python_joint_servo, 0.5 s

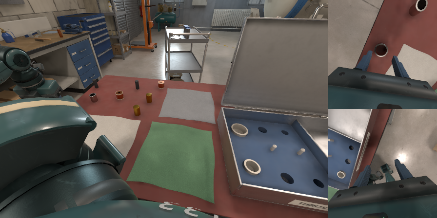R joints 132 64 -111 129 -75 91 -98, 358 -257 169, 17 -6 -98, -35 -94 -1, 68. L joints 100 139 -85 110 83 -95 17, 97 638 82, 11 13 -99, 74 -67 -1, 57. Torso joints 278. Base. Head 43 40. Camera 91 58 415, 56 52 -64, 68 -73 0
right.servo_j([2.311, 1.125, -1.934, 2.250, -1.316, 1.595, -1.710])
right.gripper.move(0.068)
left.servo_j([1.749, 2.424, -1.477, 1.912, 1.455, -1.658, 0.296])
left.gripper.move(0.057)
torso.move(0.278)
base.move(0.000, 0.000, 0.000)
head.move(0.751, 0.699)

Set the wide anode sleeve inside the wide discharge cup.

left.servo_j([1.770, 2.423, -1.608, 1.877, 1.402, -1.546, 0.276])
head.move(0.750, 0.699)
